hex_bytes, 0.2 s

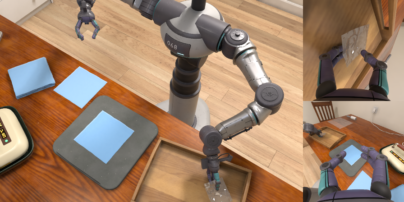R -221 697 742, 12 34 -93, -98 -13 -17, 26, tips 0 -19 96, 8 18 97, -8 18 97. L 199 981 335, 13 76 -64, 16 -65 -74, 26, tips 0 19 96, 8 -18 96, -8 -19 96. Camera 1011, -1 82 57, 100 1 0

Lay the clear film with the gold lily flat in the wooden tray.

800800800800800800AF480080080080080080080080080080379778980080080094B8008008008007F38028007F480E
